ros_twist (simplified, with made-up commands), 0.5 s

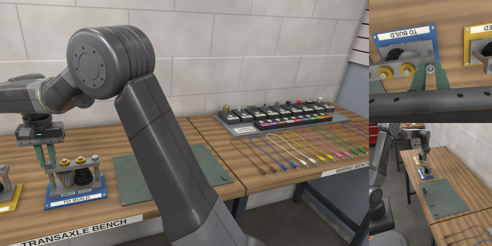R 553 338 113, 0 0 -100, 9 100 0, 16. Base. Camera -138 215 564, 82 -36 -45, -38 -92 6

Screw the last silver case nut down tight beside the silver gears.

twist: {linear: {x: 0.000, y: 0.000, z: 0.000}, angular: {x: 0.00, y: 0.00, z: -2.09}}
gripper: {position: 0.000}
cmd_vel: {linear: {x: 0.000, y: 0.000}, angular: {z: 0.000}}
